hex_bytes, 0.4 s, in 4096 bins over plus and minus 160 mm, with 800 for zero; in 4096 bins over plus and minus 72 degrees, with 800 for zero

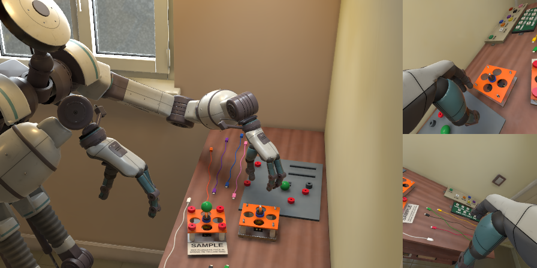R -170 741 1108, 0 100 0, 92 0 -40, 119, tips 21 -14 152, 30 130 154, 6 130 155. L 207 938 1530, -2 100 -2, -73 0 68, 60, tips 21 -20 153, 33 -100 155, 9 -102 155. Base. Camera 1059, 0 45 89, 100 -1 0

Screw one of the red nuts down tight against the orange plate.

800800800800800800000800800800800800800800800800508A5D83C7F77F5731AB87FE7DC801800860800800863802800800800
